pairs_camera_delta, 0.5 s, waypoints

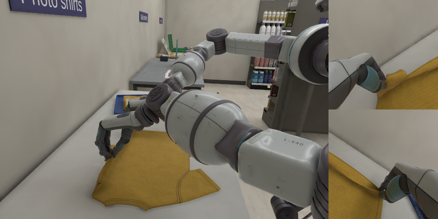R -152 71 1067, -31 87 37, -94 -33 -2, 0, tips 22 46 154, 30 64 155, 6 62 154. L -172 134 712, -30 88 36, 95 32 1, 0, tips 20 -48 154, 25 -67 155, 5 -62 155. Base. Camera 494, 3 -93 -36

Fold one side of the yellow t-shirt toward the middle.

R: position x=+16 y=+1 z=-1 rotation rx=+0.9 ry=-1.7 rz=+4.6 thumb thumb_x=+3 thumb_y=+36 thumb_z=-15 index index_x=-1 index_y=-25 index_z=-11 middle middle_x=+1 middle_y=-8 middle_z=-4 | L: position x=+48 y=+15 z=+1 rotation rx=+0.2 ry=-0.2 rz=+0.6 thumb thumb_x=+5 thumb_y=-34 thumb_z=-15 index index_x=+4 index_y=+23 index_z=-10 middle middle_x=+2 middle_y=+12 middle_z=-6 | base forward=+0 left=+0 turn_left=+0.0
